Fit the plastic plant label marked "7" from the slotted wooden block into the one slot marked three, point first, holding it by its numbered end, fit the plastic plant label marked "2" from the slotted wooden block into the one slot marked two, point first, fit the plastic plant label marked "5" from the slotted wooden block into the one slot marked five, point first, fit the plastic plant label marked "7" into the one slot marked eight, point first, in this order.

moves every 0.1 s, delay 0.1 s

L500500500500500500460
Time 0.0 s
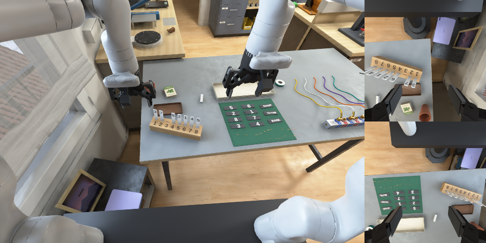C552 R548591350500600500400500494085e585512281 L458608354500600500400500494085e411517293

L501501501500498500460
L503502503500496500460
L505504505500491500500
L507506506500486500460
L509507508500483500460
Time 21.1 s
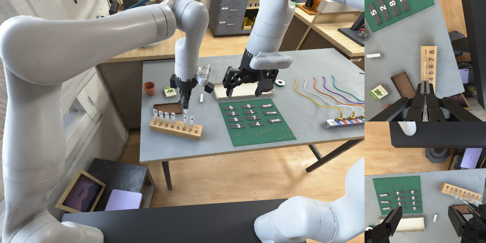C552 R548591350500600500400500494085e585512280 L498622366500600500475500403001e441531313

L490539502
L498537500
R500500500 L499525500
L501511500
L500504500
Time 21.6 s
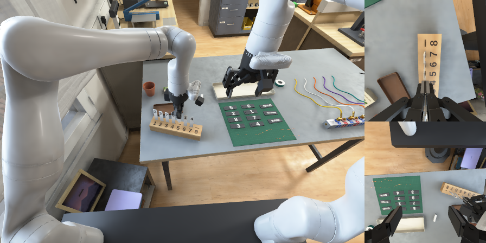C552 R548591350500600500400500494085e585512281 L496637366500600500475500403001e441533316

L500501500
hold
L500500500
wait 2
L500503500
L500505500
L500507500
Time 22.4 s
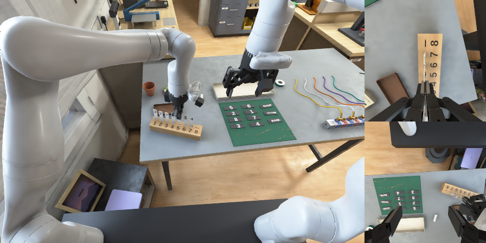C552 R548591350500600500400500494085e585512280 L496638366500600500475500403001e441533316

L500506500
L500504500
hold
hold
L500506500
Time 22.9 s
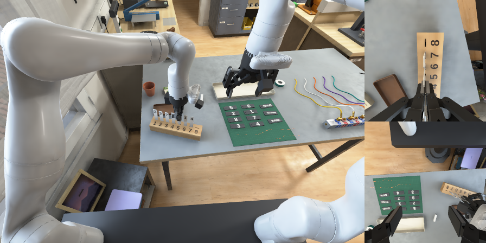C552 R548591350500600500400500494085e585512280 L496641366500600500475500403001e441534317

L500512500
L500514500
L500511500
L500509500
L500508500
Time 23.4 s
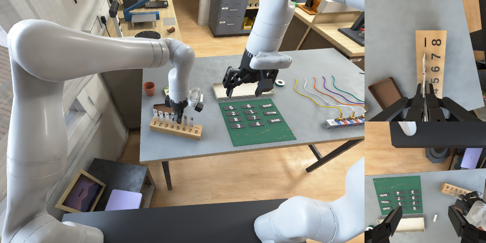C552 R548591350500600500400500494085e585512281 L496646366500600500475500403001e442535319

L500504500
hold
hold
L500504500500500500514
hold
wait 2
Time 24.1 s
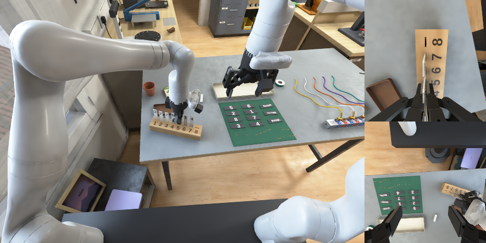C552 R548591350500600500400500494085e585512281 L496648366500600500475500403013e442536319

L500500500
hold
hold
hold
L500490500
L500478500
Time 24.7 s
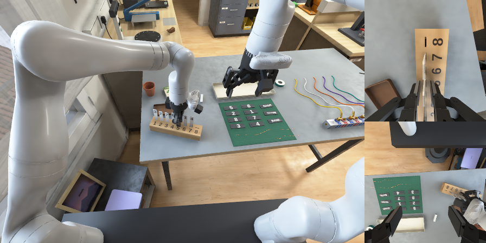C552 R548591350500600500400500494085e585512281 L496648366500600500475500403020e442536319

L498464501
L493459502
L480466505
L469482508
L469495508499500500500
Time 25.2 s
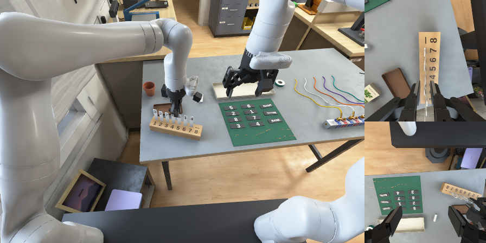C552 R548591350500600500400500494085e585512280 L490630368500600501475501403020e435530313

L480499505
L491500502
hold
hold
hold
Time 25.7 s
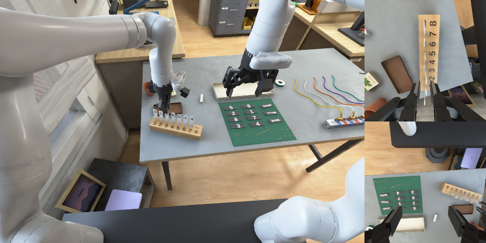C552 R548591350500600500400500494085e585512280 L482629370500600500475500403020e432529313

L500510500
L500521500
L500533500
L500536499e507506507
L500530499
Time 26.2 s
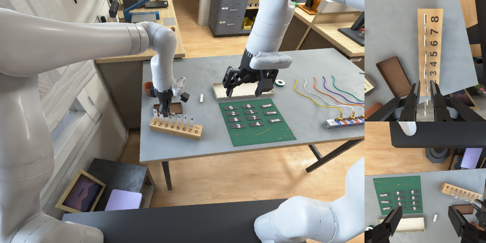C552 R548591350500600500400500494085e585512280 L482637370500600500475500403020e433531316

L500518500
L501508500
L500503499
hold
L500500500500500500480
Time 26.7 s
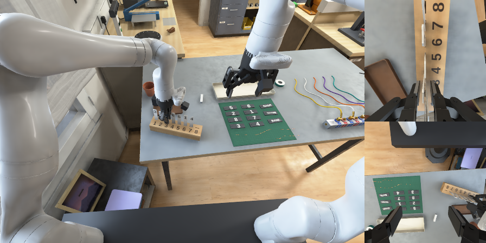C552 R548591350500600500400500494085e585512281 L482647370500600500475500403020e435533318

hold
hold
hold
hold
hold
hold
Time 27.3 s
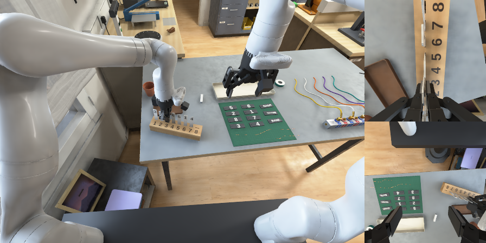C552 R548591350500600500400500494085e585512280 L482647370500600500475500403000e435533318

hold
hold
hold
L500492500
L500482500
L500468501
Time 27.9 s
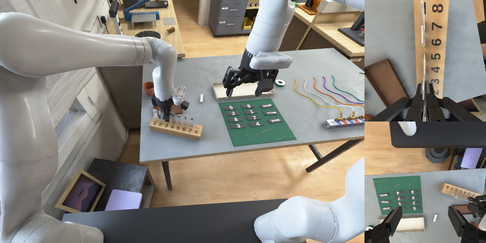C552 R548591350500600500400500494085e585512280 L482644370500600500475500403001e435532317

L500459500
L502452500
L507452498
L523466494
L540481489
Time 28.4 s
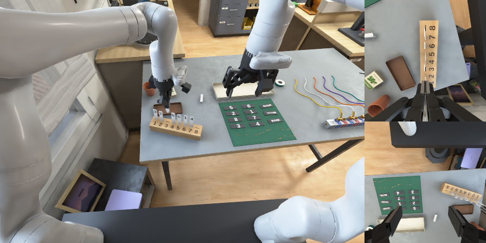C552 R548591350500600500400500494085e585512280 L487619369501600500475501403001e434528311

L550494487
L551500487
L550509487
L544518488
L528531493
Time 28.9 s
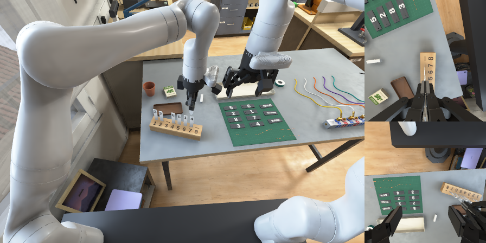C552 R548591350500600500400500494085e585512281 L511620362499600500475499403001e449534313

L512541498
L503538500
L500527499
L499513500
hold
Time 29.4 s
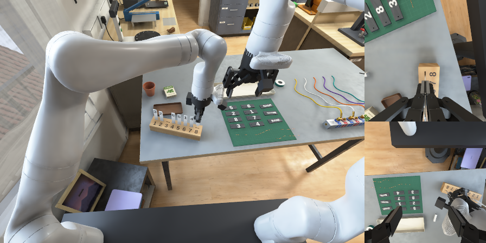C552 R548591350500600500400500494085e585512280 L516637361500600500475499403001e455539316

hold
hold
hold
L500503500
L500506501
L500508500
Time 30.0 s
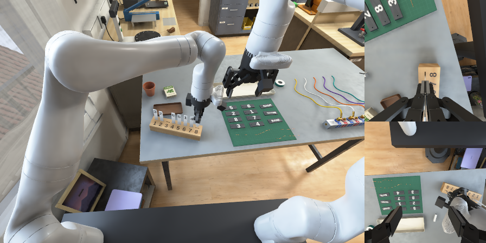C552 R548591350500600500400500494085e585512281 L516638361500600500475500403001e455539317

L500506500
L500504500
hold
hold
hold
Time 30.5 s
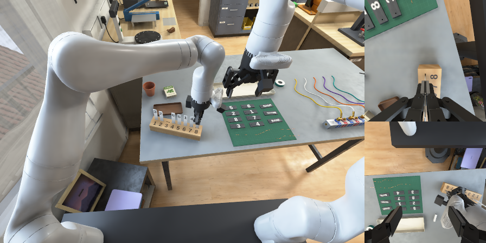C552 R548591350500600500400500494085e585512281 L516641361500600500475500403001e455540317

L500506500
L500511500
L499514500
L500511500
L500509500
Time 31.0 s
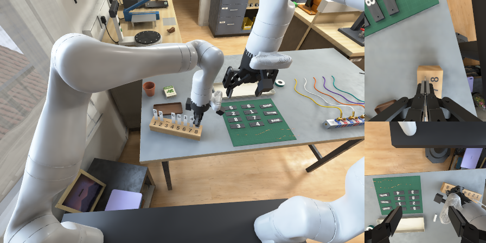C552 R548591350500600500400500494085e585512280 L516645361500600500475499403001e455541318

L500507500
L500504500
hold
hold
L500503500500500500514
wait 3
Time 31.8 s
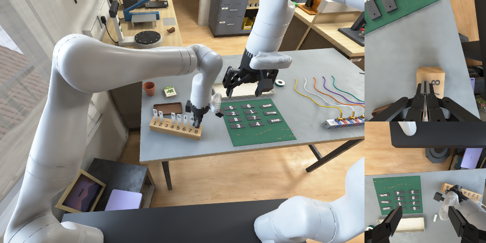C552 R548591350500600500400500494085e585512281 L516647361500600500475500403001e456541319

hold
hold
hold
hold
L500495500
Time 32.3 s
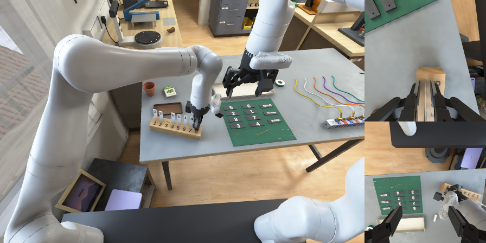C552 R548591350500600500400500494085e585512280 L516648361500600500475500403020e456541319

L500486500
L501473500
L500461500
L499454498
L496452496
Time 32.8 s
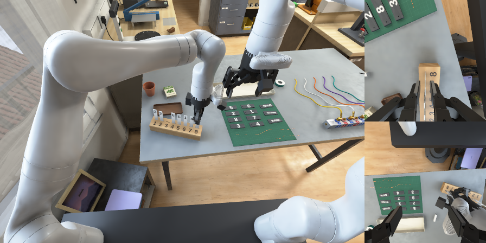C552 R548591350500600500400500494085e585512280 L516631361500600500475500403020e453537315

L491459490
L483470482
L482479480
L486485484
L491496491
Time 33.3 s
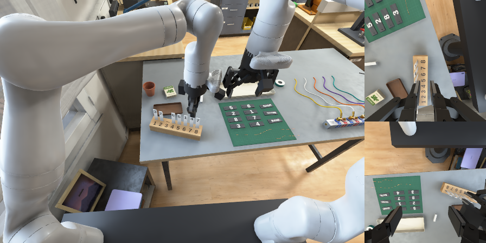C552 R548591350500600500400500494085e585512280 L509616354501600501475501403020e447529308

L495499497
hold
L500501500
hold
hold
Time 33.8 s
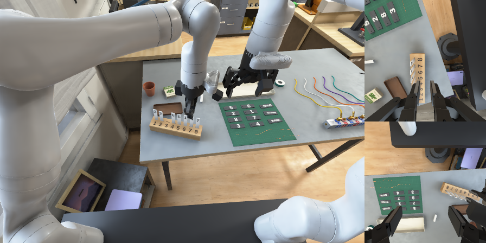C552 R548591350500600500400500494085e585512281 L507615352500600500475500403020e444528306

hold
hold
hold
hold
hold
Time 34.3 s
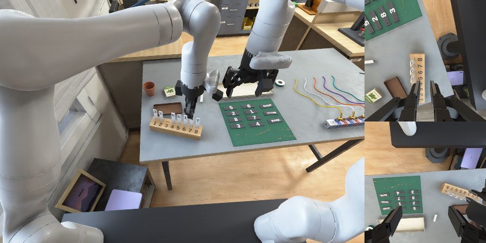C552 R548591350500600500400500494085e585512281 L507616352500600500475500403020e445528306

hold
hold
hold
hold
hold
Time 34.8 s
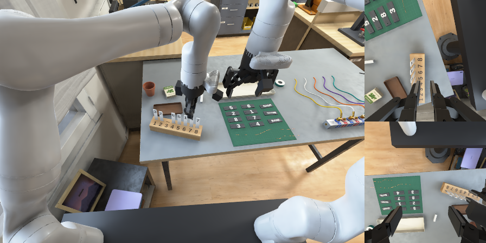C552 R548591350500600500400500494085e585512281 L507616352500600500475500403020e445528306

done
